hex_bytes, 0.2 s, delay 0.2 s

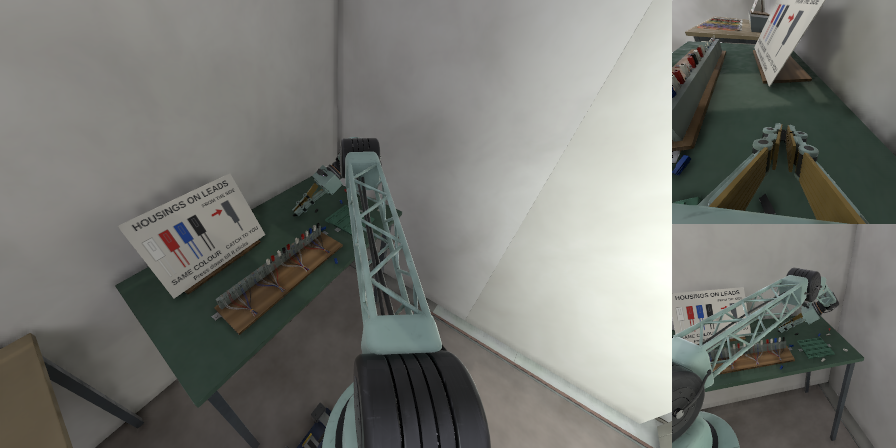R -182 783 1033, -70 57 -43, -52 1 85, 10. Camera 820, 0 65 76, 100 0 0

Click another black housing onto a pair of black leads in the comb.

9506FD84A8AB6F9A2FFFF
